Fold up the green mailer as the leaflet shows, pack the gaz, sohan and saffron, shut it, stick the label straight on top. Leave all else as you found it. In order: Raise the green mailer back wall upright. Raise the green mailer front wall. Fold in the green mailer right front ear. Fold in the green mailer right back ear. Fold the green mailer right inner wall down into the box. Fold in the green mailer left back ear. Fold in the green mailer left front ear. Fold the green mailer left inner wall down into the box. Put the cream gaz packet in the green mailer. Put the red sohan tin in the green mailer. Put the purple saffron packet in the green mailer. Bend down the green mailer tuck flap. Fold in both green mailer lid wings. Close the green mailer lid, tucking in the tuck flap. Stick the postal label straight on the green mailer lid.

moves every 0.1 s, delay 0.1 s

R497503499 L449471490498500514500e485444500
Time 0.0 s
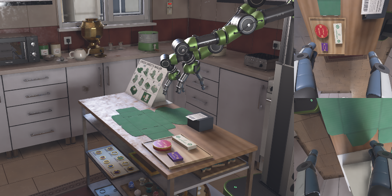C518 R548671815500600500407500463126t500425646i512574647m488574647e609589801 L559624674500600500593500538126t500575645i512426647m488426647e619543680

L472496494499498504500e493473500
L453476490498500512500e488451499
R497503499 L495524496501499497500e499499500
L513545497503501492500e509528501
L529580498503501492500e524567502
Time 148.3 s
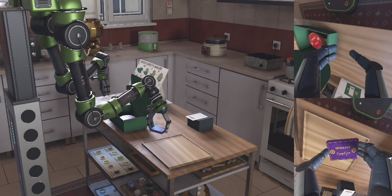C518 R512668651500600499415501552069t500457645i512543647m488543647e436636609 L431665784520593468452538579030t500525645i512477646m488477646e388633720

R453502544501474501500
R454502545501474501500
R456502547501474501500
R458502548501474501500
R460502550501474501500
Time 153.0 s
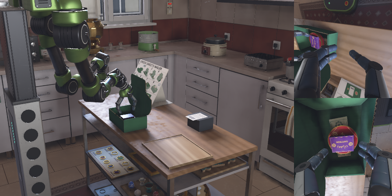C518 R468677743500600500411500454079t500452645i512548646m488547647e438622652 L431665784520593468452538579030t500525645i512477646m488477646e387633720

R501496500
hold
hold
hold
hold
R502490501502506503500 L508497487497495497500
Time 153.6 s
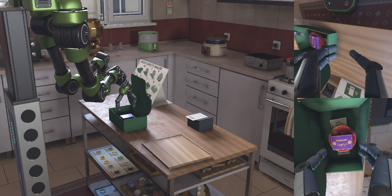C518 R468674743500600500411500454081t500451645i512548646m488548647e438622652 L431665784520593468452538579030t500525645i512477646m488477646e387633720

R503478500504513506500 L515492474494490493500
R504468498507519509500 L521488463492485490500
R505467493507521510500 L523486458491484488500
R508472486507522511500 L524486457492483487500
R510478480507522511500 L524486457493484485500
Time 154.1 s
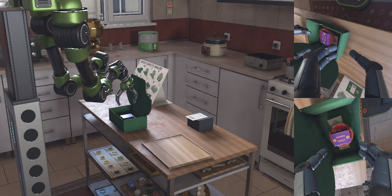C518 R469663741491599509404494473081t500451645i512548646m488548647e440622651 L438660772537586465445550567030t500524645i512477646m488477646e385635715

R513486473507522511500 L524487456493483484500
R515491468507522510500 L523487456493483484500
R517494463507522510500 L523487456491483485500
R518495461507522510500 L524486456490483486500
R518496461508522511500 L524487456488484487500
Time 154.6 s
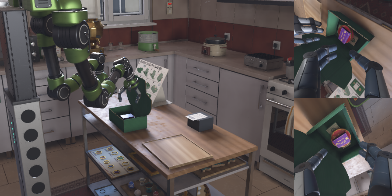C518 R474658729482596523402481502081t500451645i512548646m488548647e442627641 L447654755561573469444567548030t500524645i512477646m488477646e378637703

R517497461507522511500 L524487457486484488500
R517497461507522511500 L524487457485484490500
R517497461507522511500 L523487459485485492500
R517497461507522510500 L517491469489489495500
R517497461507522510500
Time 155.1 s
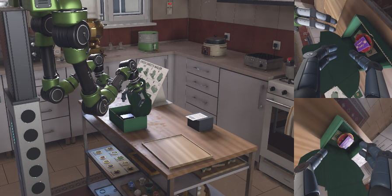C518 R480656714478590539410466527081t500451645i512548646m488548647e442632628 L456649739576559472446581524030t500524645i512477646m488477646e371637696

R517497461507522510500 L505499493
R517498461507522511500
R517498461507522511500
R517498461507522511500
R516497461507522510500
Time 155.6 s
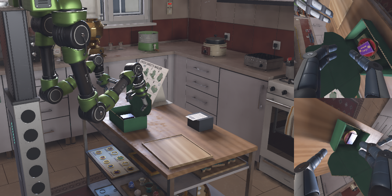C518 R485654701479583552425452546081t500451645i512548646m488548647e440635619 L457648737577558472446582520030t500524645i512477646m488477646e371637695

R516497461507522510500
R516497461507522510500
R516497461508522510500
R516497461508522510500
R516497461507522511500
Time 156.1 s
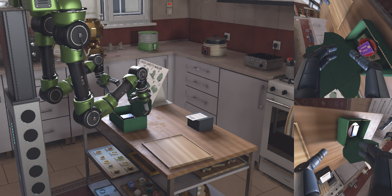C518 R492652684487573567451437560081t500451645i512548646m488548647e435636608 L457648737577557472446582520030t500524645i512477646m488477646e371637696

R516497462507522511500
R516497462507522511500
R516498462507522510500
R516497462507523510500
R515498462507523510500
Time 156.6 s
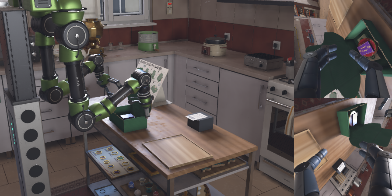C518 R498650669499565576479426564081t500451645i512548646m488548647e429637603 L457648737577557472446582521030t500524645i512477646m488477646e371637696

R515497462508522510500
R515497462508522510500
R515497464507521510500
R512498473505516507500
hold
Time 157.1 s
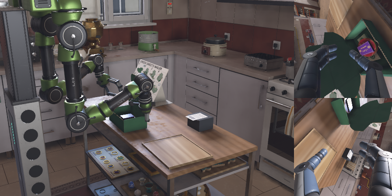C518 R503648656512558580505419558081t500451645i512548646m488548647e425637601 L457648737577557472446582521030t500524645i512477646m488477646e371637696

hold
hold
hold
hold
B499507499
B497520498
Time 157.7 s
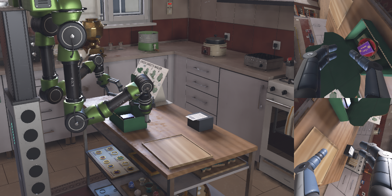C518 R504648654515557580510418557081t500451645i512548646m488548647e424637601 L457648737577558472446582521030t500524645i512477646m488477646e371637696

B494534497
B492546497
B491556496
B490562495
B489563494
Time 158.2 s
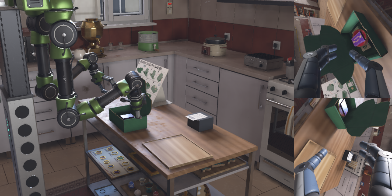C518 R488648672516558580511418557081t500451645i512548646m488548647e408637620 L442648756576557471447582521030t500524645i512477646m488477646e356637715

B490561495
L503501499500500500500 B491556495
L503502499 B492547496
B494534497
B497520498
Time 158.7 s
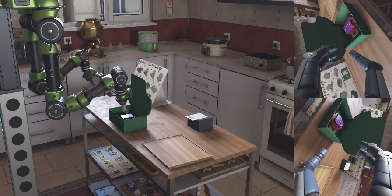C518 R472647692518558580511418557081t500451645i512548646m488548647e391637641 L427648776576557469447582522030t500524645i512477646m488477646e341637737

hold
hold
hold
hold
hold
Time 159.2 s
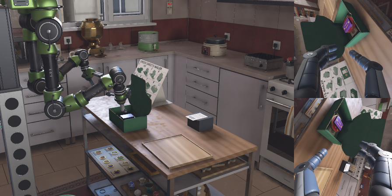C518 R472648691518557580512418556081t500451645i512548646m488548647e390637642 L427648776576558469447582522030t500524645i512477646m488477646e340637738

hold
hold
hold
hold
R510499506507505505500t500503500i500497500m500497500 L512498502492495498500t500501500i500499500m500499500
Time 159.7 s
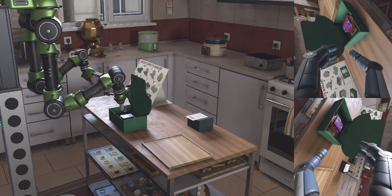C518 R471648692518558580512418556081t500451645i512548646m488548647e390637642 L426648777576557469447582522030t500524645i512477646m488477646e339637738

R517496513514509511500t500511500i500489500m500489500 L521496506483491495500
R523493518520513517500t500512500i500488500m500488500 L528493509475487493500
R527493520522515520500t500512500i500488500m500488500 L532493511471485493500
R528493520523516524500t500512500i500488500m500488500 L533492510467484494500
R528493520524516527500t500512500i500488500m500488500 L533492510464484496500
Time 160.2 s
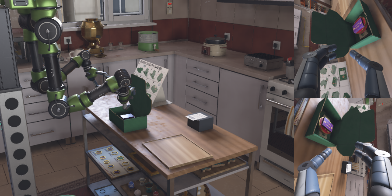C518 R479645698521542588536413533052t500465645i512534646m488534647e397637643 L436645779585542467453587489032t500525645i512476646m488476646e345637743

R527492520524515530500t500501500i500499500m500499500 L533492509462486498500
R527492520523514532500t500507498i500495499m500494499 L533492510461487500500
R528492520522512534500t500504500i500497500m500496500 L533492510459489502500
R528492521521510536500i500495500 L533492511458490504500
R528492521520507538500i500496500 L534492510458493506500
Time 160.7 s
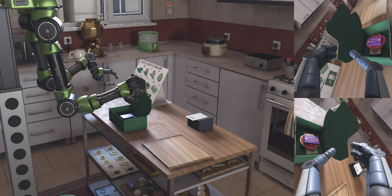C518 R489640706524524594573432498035t500474645i512527646m488525647e409636645 L449640782591524466459568439032t500525645i512476646m488476646e353636752

R528492521518505538500t500507498i500494499m500494499 L534492510459495507500
R528492520517503538500t500501500i500499500m500499500 L534492510459497508500
R528492520516501538500t500499500 L534492511460499508500
R529492521516499537500t500497501i500501501 L534491511461501508500
R528492520515497535500 L532492511464503508500
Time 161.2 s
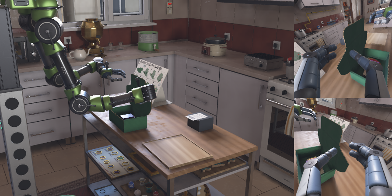C518 R499636714519513597596479484031t500476645i512524646m488523647e424632647 L462636786590513459457521412032t500525645i512476646m488476646e363632763

R521495515511498525500 L524495508473502506500
L515498505
hold
hold
hold
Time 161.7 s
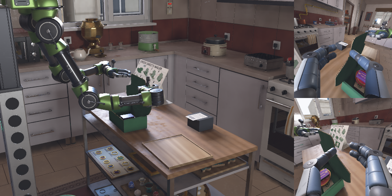C518 R504634718515507599599501485032t500475645i512524647m488523647e431629648 L467634787589507455455498411032t500525645i512476646m488476646e369629768

hold
R499503513500498498500 L509503491502502499500
R494503524499496497500 L516503482503503498500
R490502532499496496500 L520503473504503498500
R488502532 L520502472
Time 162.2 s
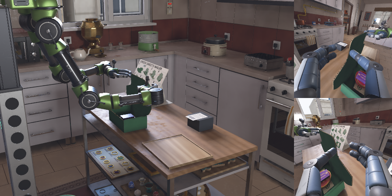C518 R502634721513507599599500487032t500475645i512524647m488523647e431629649 L470634784588507454454500411032t500525645i512476646m488476646e370629768

R487502531 L518502472
R487502528 L516502474
R491502521 L512502481
hold
hold
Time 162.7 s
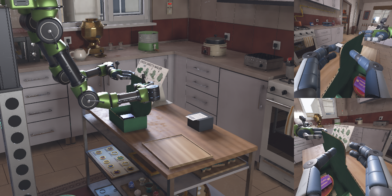C518 R497634732512507599599497489032t500475645i512524647m488523647e429629653 L476634773588507453453503412032t500525645i512476646m488476646e371629763

hold
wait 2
Rt500505500i500495500m500495500 Lt500496500i500504500m500505500
hold
Ri500495500m500495500 Lt500496500
Rt500505500i500494500m500495500 Lt500496500i500504500m500505500
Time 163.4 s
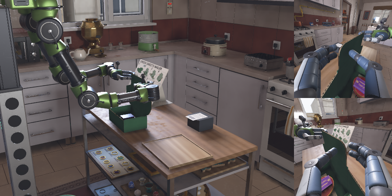C518 R497634733512507599599497489025t500478645i512521647m488521647e429629653 L476634773588507453453503412027t500523645i512479646m488479646e371630763

Ri500495500m500495500 Lt500496500m500505500
Rt500504500i500494500m500495500 Lt500496500i500504500
Rt500505500i500494500m500495500 Lt500496500i500504500m500505500
Ri500494500m500495500 Lt500496500m500505500
Rt500505500i500494500m500495500 Lt500496500i500504500m500505500
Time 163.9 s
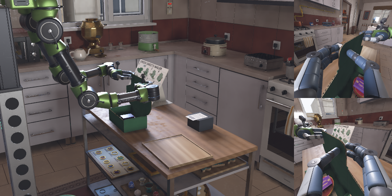C518 R497634733512507599599497489012t500484645i512513647m488514647e429629653 L476634773588507453453503412015t500517645i512484646m488486646e371630763

Rt500505500i500494500m500495500 Lt500496500i500504500m500505500
Rt500505500i500494500m500495500 Lt500496500m500505500
Rt500499500i500499499m500494500 Lt500496500i500504500m500505500
Rt500505498i500495497m500496498 Lt500498500i500504500m500501500
Rt500514493i500488494m500490495 Lt500501500
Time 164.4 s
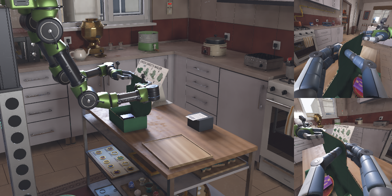C518 R497634733512507599599497489003t500488646i512508648m488508648e429629653 L476634773588507453453503412004t500512646i512489646m488492647e371630763

Rt500522488i500482491m500485491 Li500504501
Rt500522488i500481491m500483491 Li500504500
Li500505500
Lt500491496i500505497m500508497
R502503500500500500500 Lt500482492i500511494m500514494
Lt500477488i500516491m500518491
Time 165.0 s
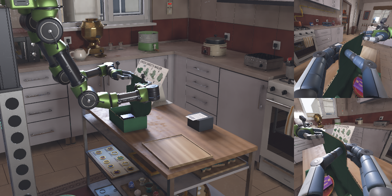C518 R497634733511507599599498489000t500491644i512507647m488507646e429629653 L476634773588507453453503412000t500511644i512493646m488493647e371629763

Lt500480489
Li500517491m500518491
L501503502500500500500t500481490
hold
R500503499499500493500 L499503501506501497500
R495503497498499480500 L494503498518501490500
R491504495496498468500 L490504496529502485500
R489506493495497460500 L488506495536503481500
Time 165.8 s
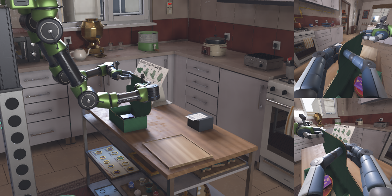C518 R496634732511507599599491490000t500491644i512507647m488507646e428630653 L475634773588507452452509413000t500509644i512493646m488494646e371630763

R489508493495497457500 L488508495538503480500
R490510494495497455500 L489510496539503479500
R492512495494497455500t500519491i500480490 L490513496540503479500
R493515495494497455500 L492515497541503479500t500483491i500519490
R495517495494497455500t500517491i500478488 L493518498541503479500
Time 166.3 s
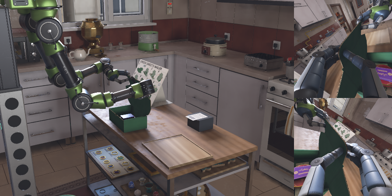C518 R491635730511506599580440495000t500493643i512508647m488506646e421632651 L470635770588506452459560432000t500508643i512492646m488495646e365632758

R496520496494498455500 L494520499541502479500
R498522497494498454500 L496523500541502479500
R500525498494498454500i500480490m500483490 L499526501541502479500t500484492m500518489
R504528501494498454500 L502528503541502479500
R508530503494498455500i500482491 L507530506541502479500i500516493
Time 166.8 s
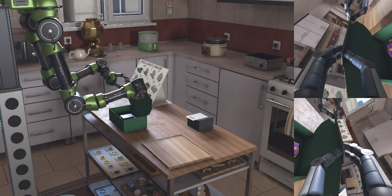C518 R489642729510506599526403503000t500492644i512506646m488507646e410635648 L468642769587506452483597481000t500508643i512494645m488494647e356635750

R512531505494498456500 L511531508540502480500
R516530507494498458500 L515530510538502481500
R515525507495499465500i500484493 L514525509531501485500i500513494m500520489
R511518504496500477500 L510518507520500490500
R503507500498501496500 L502508503504499499500
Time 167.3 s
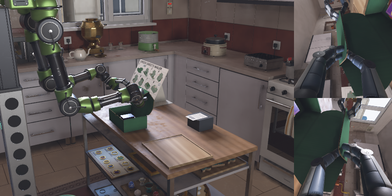C518 R493651731510506599475404508000t500491644i512505645m488508646e406636648 L472651771587506452507596526000t500509644i512496645m488493646e353636748

R494497496500502515500 L493497498487498508500
R488488493502503531500 L488488495474497516500
R486482491503503539500 L485482494466497520500
R487478492504503543500 L486478495463497521500t500481490i500511495
R490476493504503543500t500520490i500486494 L489476496462497521500
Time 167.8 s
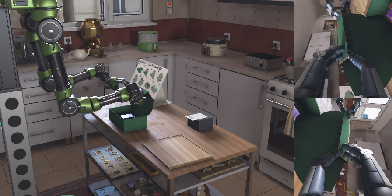C518 R490648729511507599495400507000t500491645i512504645m488507646e406636647 L469648769588507453497600508000t500510644i512496644m488493646e353636748

R494480495504503537500 L492480498468497518500
R497487497 L496487500478498513500
R499495499501501513500
Ri500484492
hold
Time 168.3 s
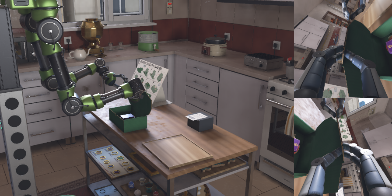C518 R487641728511507599532405503000t500492644i512506646m488506646e409635648 L466641768588508453479595476000t500509644i512495645m488495646e356635750

hold
R502502500 L501502502
hold
Rt500510495i500491496m500491496 Lt500491496i500507497m500510495
Rt500501500i500499500m500499500 Lt500501500i500501500m500501500
Rt500498500i500501500m500501500 Lt500502500i500499500m500499500
Rt500497500i500503500m500503500 Lt500502500i500497500m500497500
Rt500497499i500503499m500504499 L501503501500500500500t500503500i500496500m500496500
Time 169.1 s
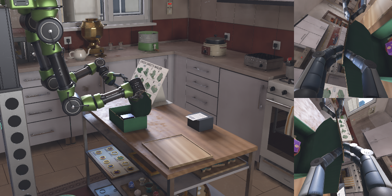C518 R487641728511507599533406503002t500489645i512508647m488508646e410635648 L466641768588508453478594474002t500512644i512493646m488493647e356635751

Rt500492500i500510500m500508500 Lt500508500i500490500m500489499
Rt500489500i500513500m500512500 Lt500511501i500487501m500487500
Rt500491501m500510501 Lt500508501m500489500
Rm500507501 Lt500505501
L502502501i500497500
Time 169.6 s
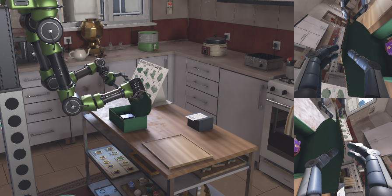C518 R487641728511507599533406503024t500479645i512520646m488519646e410635648 L466641768588507453478594475024t500522645i512480646m488480646e356635750

R505502495t500499500 L499502507
R510502485t500499500 L494502517i500499500
R518503472501500502500 L487503530498500501500
R525504462501500507500 L483504542494499503500
R532506454502501513500 L480506552488499506500
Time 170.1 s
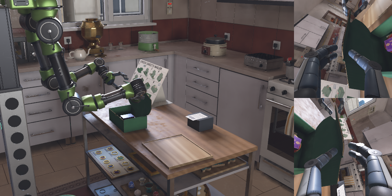C518 R491641721511507599535406503027t500477645i512522646m488521647e412635647 L463641775588507453477594473027t500523646i512479646m488479646e356635753

R538509449502502521500 L479509561481498510500
R537512453503504528500 L482512558476496514500
R531516465502507533500 L489516546472493517500
R522519480501509536500 L496519530470490519500
R515521491500511537500 L502520516469488521500
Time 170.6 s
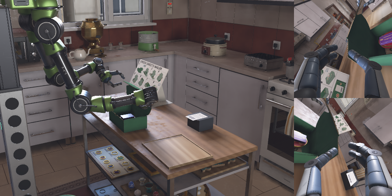C518 R503645706514508599562421498027t500477645i512522646m488521647e422632645 L457645793589508455467579448027t500523646i512478646m488478646e361632762

R510521499500512538500 L505521509469488521500
R508522503500513538500 L507522505469487522500
R507522505500514538500 L508522504469487522500
R507523505500514537500 L508523503470487522500
R507522505499513537500 L508523503470487522500
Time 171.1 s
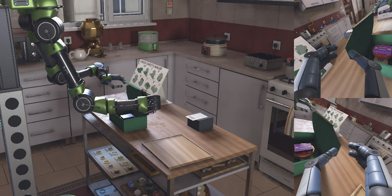C518 R507653705525519595592465483027t500477645i512522646m488521647e427631645 L459653797592519466461535415027t500523646i512478646m488478646e363631766

R507522505500513537500 L508523503470487521500
R507519505500511531500 L507519503474489518500
R505514503500507521500 L506513502483492512500
hold
hold
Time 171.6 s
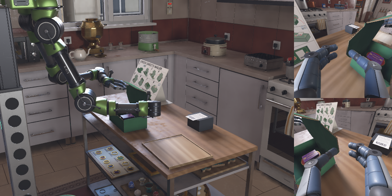C518 R508659706528528592596500471027t500477645i512522646m488521647e428630645 L460659797591529471469501405027t500523646i512478646m488478646e364631767

hold
hold
R502502501
R501502508 L506503497
R499502522 L514503488
R495502533 L520503478
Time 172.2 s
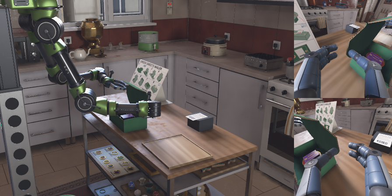C518 R508659707528529592596501471027t500477645i512522646m488521647e428630645 L461659797591530472470499404027t500523646i512478646m488478646e364631766

R490503537 L522502472
R489503531 L518502475
R492502520 L512502484
R497502510 L506502492
hold
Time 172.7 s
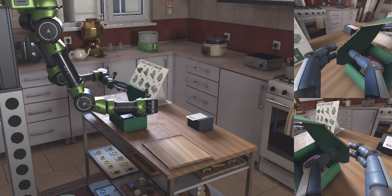C518 R504659719528529592596501471027t500477645i512522646m488521647e425631649 L468659788591530472470499404027t500523646i512478646m488478646e364632762

hold
L502503501
hold
hold
hold
L502503502
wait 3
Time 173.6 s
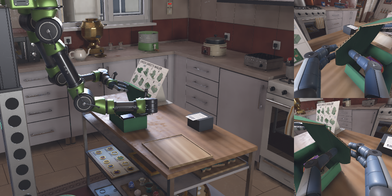C518 R504659719528529592596501471027t500477645i512522646m488521647e425631649 L468659788591530471470499404027t500523646i512478646m488478646e365631763

hold
Rt500505500i500495500m500495500 Lt500495500i500505500m500505500
hold
Rm500494500 Lt500495500
Rt500505500i500495500m500494500 Lt500495500i500505500m500505500
Rt500505500i500495500m500494500 Lt500495500i500505500m500505500
Rm500494500 Lt500495500m500505500
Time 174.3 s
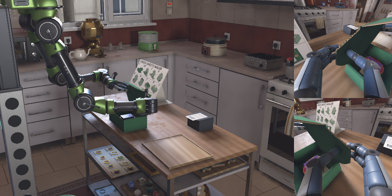C518 R504659719528529592596501471015t500483645i512516646m488515647e425631649 L468659788591530471470499404015t500516646i512484646m488484647e365631763

Rt500505500i500495500m500494500 Lt500495500i500505500m500505500
Rt500499500i500495500m500499499 Lt500499500i500505500m500501500
Rt500499500i500495500 Li500505500
Ri500495500m500500499 Lt500501499i500505500m500500499
Ri500495500 Li500505500
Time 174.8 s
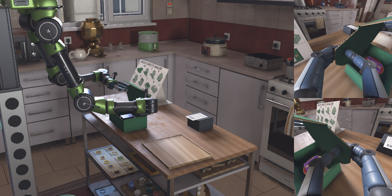C518 R504659719528529592596501471009t500485646i512509647m488512647e425631649 L468659788591530471470499405008t500514646i512491647m488486647e365631763

Rt500505498i500497499m500496499 Lt500494498i500503499m500504499
Rt500514494i500492496m500489496 Lt500485494i500508496m500511496
Rt500521489i500487492m500483492 Lt500478489i500513492m500517493
Rt500521490i500485492m500483492 Lt500478488i500516491m500518492
Ri500485492 L501502502t500480490m500516493
